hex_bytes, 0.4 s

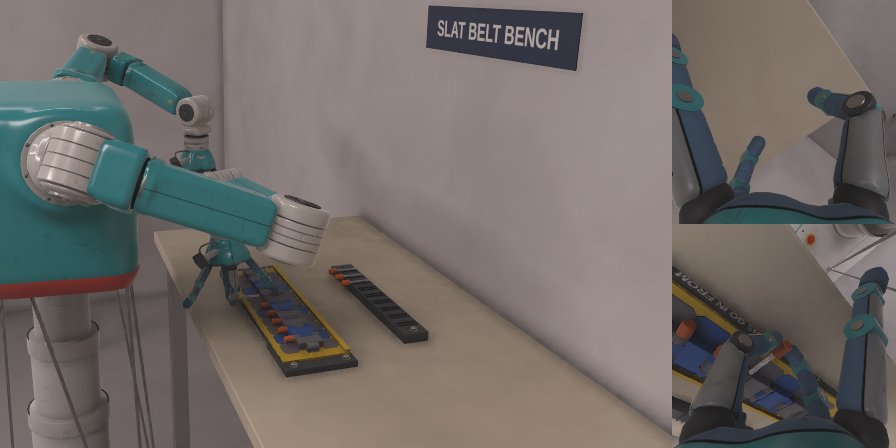R -182 554 1349, 7 100 3, -35 0 94, 6, tips 0 -10 123, 84 0 118, 0 9 123, -85 0 118. L -316 480 1776, 1 100 0, -93 1 -36, 62, tips 0 37 123, 97 0 108, 0 -38 123, -96 0 108. Base. Camera 586, 1 29 96, 100 -3 0

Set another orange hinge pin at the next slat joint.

7CF7FF83E800800800FFF8008008007E480081E8008008007E18007DF800800800800800800828800800800800800800800800800800800800800800800
